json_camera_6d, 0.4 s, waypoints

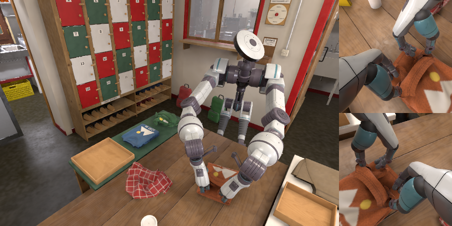R 196 372 1046, 25 48 84, 1 87 -49, 30, tips 21 33 153, 30 84 155, 6 83 155. L 312 405 993, 25 47 85, 74 -66 15, 30, tips 21 -33 153, 30 -83 155, 6 -83 154. Base. Camera 902, 2 -86 -51
{"right": {"position": [0.196, 0.372, 1.046], "rotation": [0.969, -0.129, -0.209, 0.010, 0.870, -0.492], "gripper": 0.030, "thumb": [0.021, 0.033, 0.153], "index": [0.030, 0.084, 0.155], "middle": [0.006, 0.083, 0.155]}, "left": {"position": [0.312, 0.405, 0.993], "rotation": [-0.630, -0.585, 0.511, 0.737, -0.658, 0.155], "gripper": 0.030, "thumb": [0.021, -0.033, 0.153], "index": [0.030, -0.083, 0.155], "middle": [0.006, -0.083, 0.154]}, "base": [0.000, 0.000, 0.000]}

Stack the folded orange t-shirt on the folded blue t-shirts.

{"right": {"position": [0.194, 0.369, 1.042], "rotation": [0.973, -0.121, -0.197, 0.002, 0.857, -0.515], "gripper": 0.030, "thumb": [0.021, 0.033, 0.153], "index": [0.030, 0.083, 0.155], "middle": [0.006, 0.083, 0.155]}, "left": {"position": [0.312, 0.401, 0.988], "rotation": [-0.627, -0.576, 0.525, 0.743, -0.644, 0.182], "gripper": 0.030, "thumb": [0.021, -0.033, 0.154], "index": [0.030, -0.083, 0.155], "middle": [0.006, -0.082, 0.155]}, "base": [0.000, 0.000, 0.000]}
